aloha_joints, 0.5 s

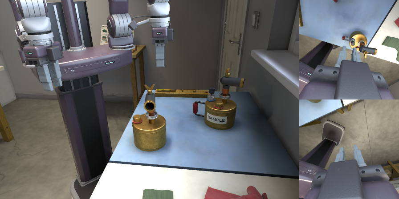R joints 5 -14 40 114 0 40 -40, 326 -211 274, 1 0 -100, 57 -82 0, 30. L joints -8 8 27 97 1 49 60, 422 138 290, 0 -1 -100, 79 -61 0, 20. Torso joints 795. Base. Camera 997 -320 486, -74 52 -42, 59 80 -5
[-0.136, 0.131, 0.468, 1.695, 0.009, 0.848, 1.043, 0.21, 0.083, -0.246, 0.696, 1.981, -0.001, 0.703, -0.690, 0.32, 0.795, 0.000, 0.000, 0.000]

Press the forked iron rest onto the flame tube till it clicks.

[-0.029, 0.047, 0.484, 1.783, 0.000, 0.835, 0.942, 0.21, 0.082, -0.246, 0.697, 1.982, -0.002, 0.701, -0.688, 0.32, 0.795, 0.000, 0.000, 0.000]
